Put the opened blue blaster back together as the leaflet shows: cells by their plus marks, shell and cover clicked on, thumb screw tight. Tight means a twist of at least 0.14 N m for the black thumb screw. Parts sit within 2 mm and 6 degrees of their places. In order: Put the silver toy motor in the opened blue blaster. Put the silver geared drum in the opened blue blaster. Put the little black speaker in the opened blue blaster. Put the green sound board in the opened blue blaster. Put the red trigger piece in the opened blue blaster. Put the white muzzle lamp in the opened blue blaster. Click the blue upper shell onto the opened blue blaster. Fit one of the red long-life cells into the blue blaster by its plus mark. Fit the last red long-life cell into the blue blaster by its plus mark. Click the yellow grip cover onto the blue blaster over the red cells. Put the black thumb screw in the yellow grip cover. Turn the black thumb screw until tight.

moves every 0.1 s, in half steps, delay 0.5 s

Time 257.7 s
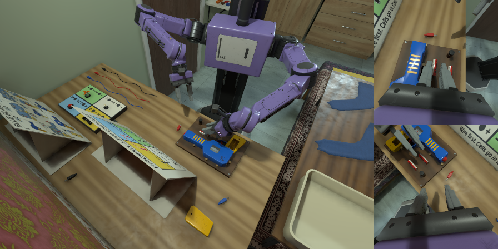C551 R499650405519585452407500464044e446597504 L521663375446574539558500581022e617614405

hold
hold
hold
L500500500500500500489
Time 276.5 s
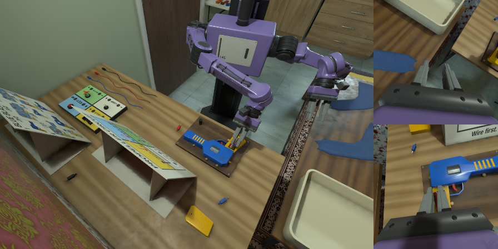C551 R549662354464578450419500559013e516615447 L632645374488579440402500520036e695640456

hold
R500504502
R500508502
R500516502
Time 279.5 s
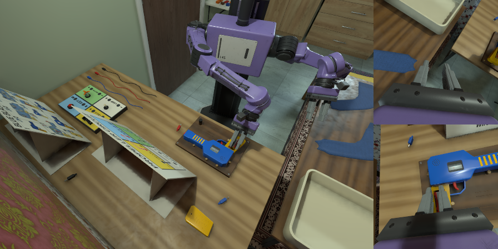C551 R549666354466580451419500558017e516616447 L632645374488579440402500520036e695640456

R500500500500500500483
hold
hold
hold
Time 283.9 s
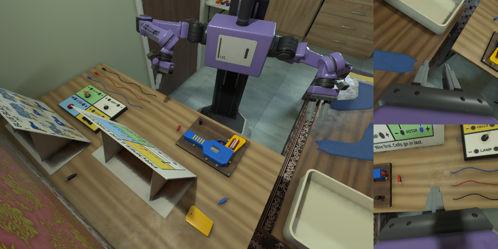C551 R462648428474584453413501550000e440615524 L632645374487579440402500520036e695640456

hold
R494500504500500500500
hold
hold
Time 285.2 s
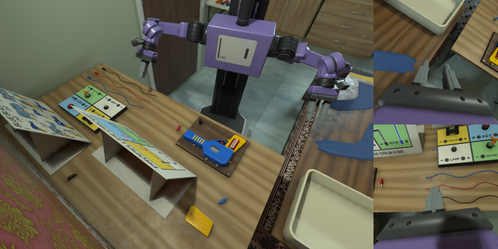C551 R442645443470579446413500549000e447629550 L630645372487578439402500521036e693640450

B564494428
B557495437
B547496449
L504498504 B534497465
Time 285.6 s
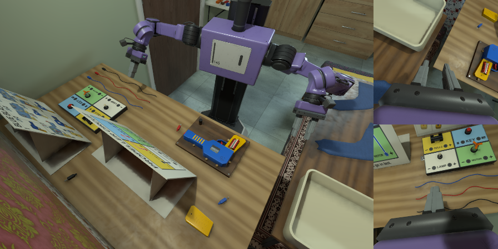C551 R423645445462579452422500562000e446629551 L598645345478579442407500536036e670640409

B519497481
R504496500
L508496504
hold
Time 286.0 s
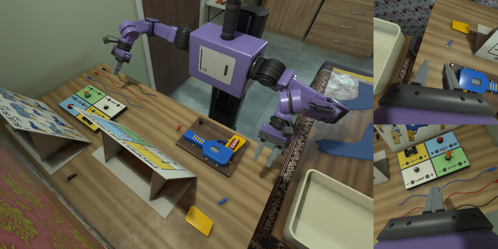C551 R403646452454579460434500575000e445629553 L555645321468579448415500553036e641640373

R500500498
hold
hold
hold
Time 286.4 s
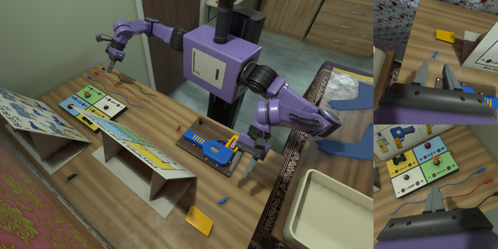C551 R397645455452579462438500579000e444629552 L543645316465579449418500557036e634640366

R500498500 L500498500 B500500500
R500490500e500490500 L500490500e500490500
R500472500e500472500 L500472500e500472500
R500452500e500456500 L500452500e500454500
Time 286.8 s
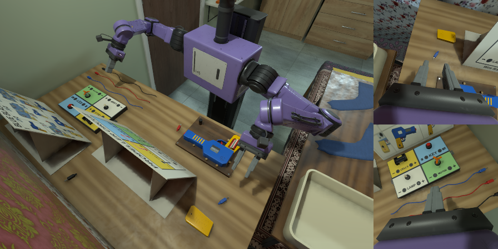C551 R397645454452579462438500579000e444629552 L544645316465579449418500557036e635640367

R500436500e498442498 L500436500e500440498
R500430500e498438498 L500430500e498434496
R500432500e498438498 L500432500e500436498
R500440500e500440500 L500440500e500440500
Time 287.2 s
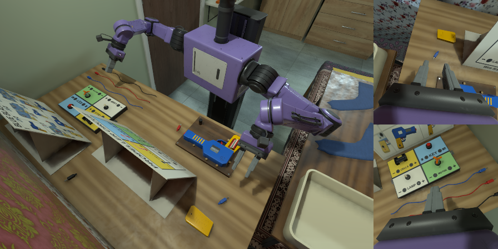C551 R398645454452579462438500579000e444628552 L544645316465579449418500557036e635639367

R500454500e504444504 L500454500e502450504
Le502468504
hold
hold
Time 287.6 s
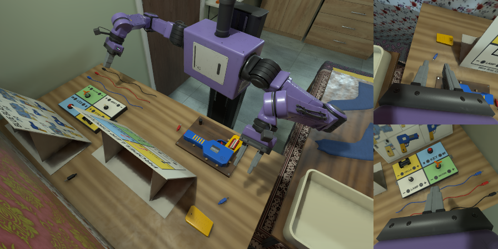C551 R398635454452579462438500579000e444619552 L544635316465579449418500557036e634629366

L500498500
hold
hold
hold
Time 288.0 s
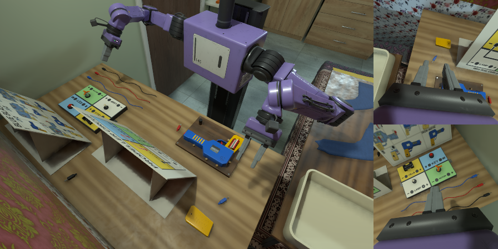C551 R398628454452579462438500579000e444612552 L544628316465579449418500557036e635623367

R500494500e500496500 L500494500e500494500
R500484500e500484500 L500484500e500484500
R500466500e500468500 L500466500e500466500
R500448500e500452500 L500448500e500450498
R500434500e498444498 L500434500e498440496
R500430500e498438498 L500430500e498436496
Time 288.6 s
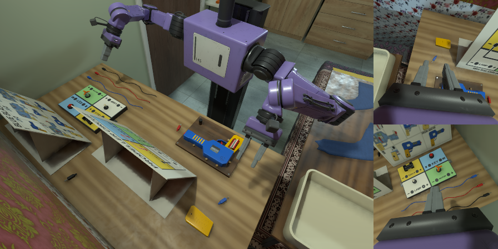C551 R398628454452579462438500579000e444611552 L544628317465579449418500557036e635623367

R500432500e498438498 L500432500e500436498
R500438500e500438500 L500438500e500438500
R500442500e500440500 L500440500e500440502
R500440500e502440500 L500440500e500440502
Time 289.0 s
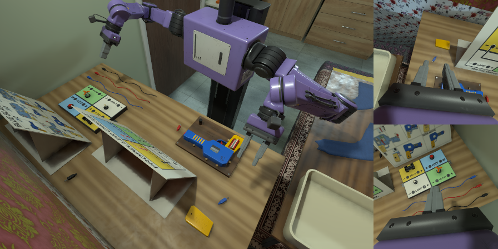C551 R398622454452579462438500579000e444605552 L544622316465579449418500557036e635616367

R500442500e502438502 L500442500e500440502
R500448500e504440504 L500450500e502444504
R500466500e504454504 L500466500e502460504
hold
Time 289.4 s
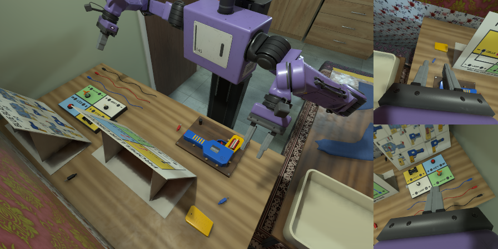C551 R398611454452579462438500579000e444595552 L544611316465579449418500557036e634606366

hold
R500498500 L500498500
hold
hold
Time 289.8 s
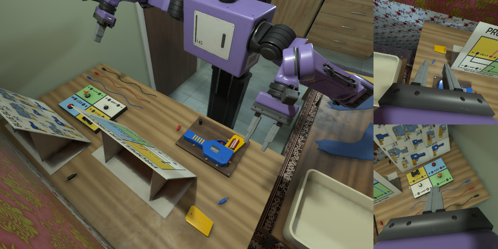C551 R397602454452579462438500579000e444586552 L544602316465579449418500557036e635597367

B499500499
B495500489
B488500471
R502498504 L500498502 B480501453
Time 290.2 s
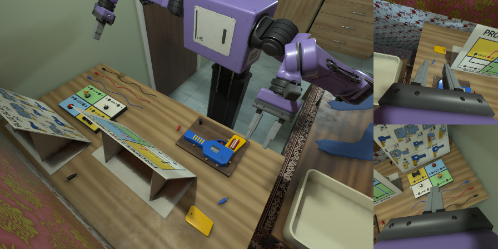C551 R397601454452579462438500579000e444585552 L544601316465579449418500557036e635596367

R502496510 L500496506 B477501444
B479501449
B486501465
R498502494
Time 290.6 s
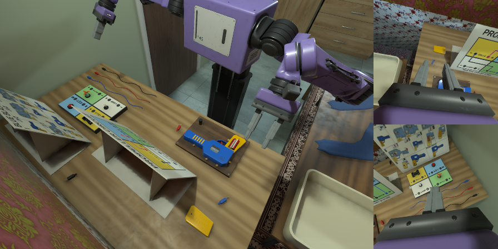C551 R398601459451579464440500580000e448585556 L541602317464579450419500559036e633596366

R496502488 L500506492
L500504494
hold
hold
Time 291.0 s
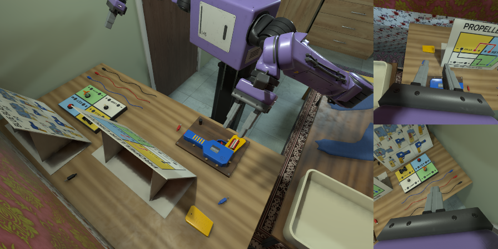C551 R405601486446579470451500587000e466585574 L528600327457578455428500569036e625596361

hold
hold
hold
hold
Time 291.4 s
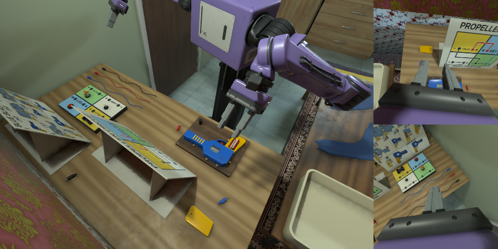C551 R405601485446579470452500587000e467585574 L527602325457579456428500569036e625596361

hold
hold
B504500500
B515500500
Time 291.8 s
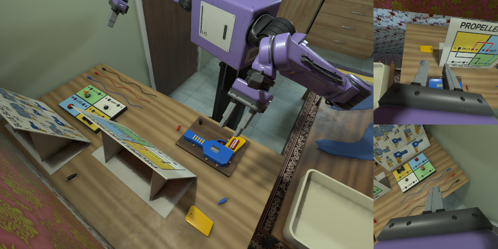C551 R405601485446579470451500587000e466585574 L528601326457579455428500569036e625596361

B530500500
B539500500
B536500500
B523500500
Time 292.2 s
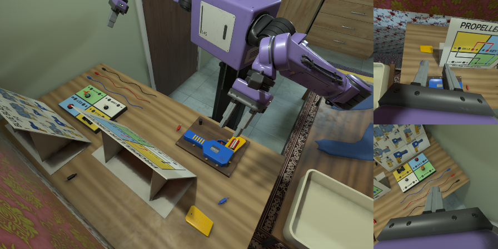C551 R405601485446579470451500587000e466585574 L528601326457579455428500569036e625596361

hold
hold
hold
hold
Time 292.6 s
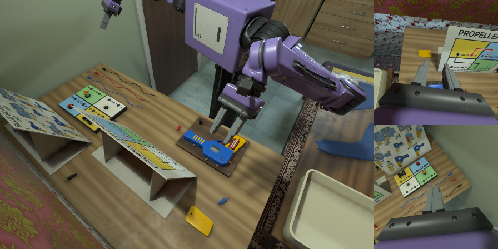C551 R394602476446579470451500587000e456585566 L517602317458579456428500569036e615596353

hold
hold
hold
hold
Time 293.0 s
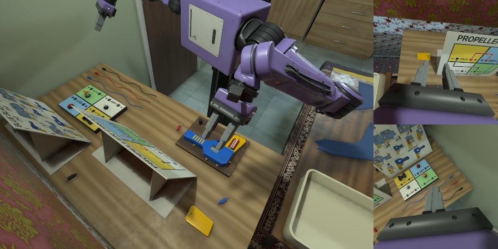C551 R394600476446579470451500587000e454585565 L517601317457578455428500569036e613596352

hold
hold
hold
R500506500 L500506500
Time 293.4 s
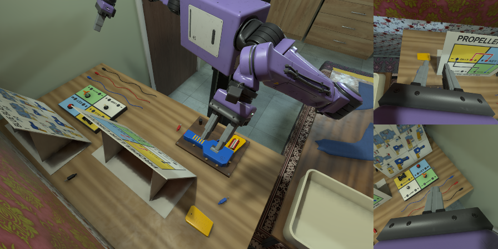C551 R392601476446579470451500587000e454585565 L515601316457579455428500569036e613596352

R502516502e500518500 L502516502e500518500
R502534500e500536500 L502534500e500536500
R500554500e500552500 L500554500e500552500
R498568498e502560502 L498568498e502562502
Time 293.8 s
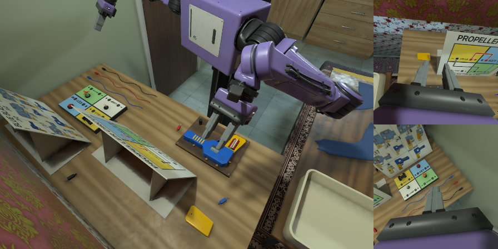C551 R393601476446579470451500587000e454585565 L516601316457579455428500569036e613596352

R498572500e504564502 L498572500e502566504
R500564500e502560502 L500564500e500562502
R500556500e500558500 L500558500e500558502
R500552500e500552500 L500552500e500554500
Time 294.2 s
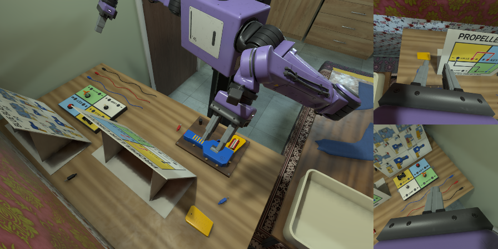C551 R393605476446579470451500587000e454589565 L516606316457579455428500569036e613601352

R500552500e500552500 L500550500e500552500
R500550500e500550500 L500548500e500550500
R500548500e500550500 L500546500e500548500
R500538500e498544500 L500538500e500542498
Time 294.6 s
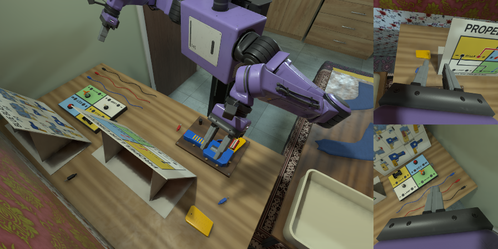C551 R393616476446579470451500587000e455599565 L516616316457579455428500569036e613611352

R500524500e496536498 L500526500e498532496
hold
hold
hold
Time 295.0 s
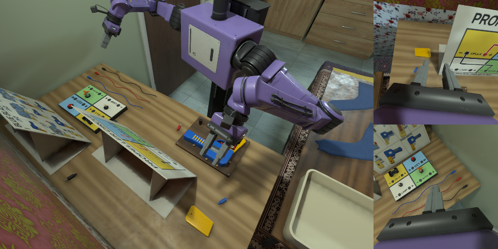C551 R393624476446579470451500587000e455607565 L516624316457579455428500569036e613619352

hold
B496500500
B484500500
R502500502 B469500500
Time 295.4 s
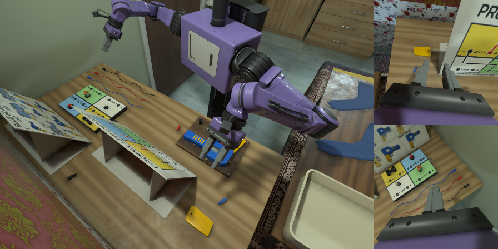C551 R393627476446579470451500587000e454611565 L516627316457579455428500569036e613623352

B461500500
B465500500
B479500500
hold
hold
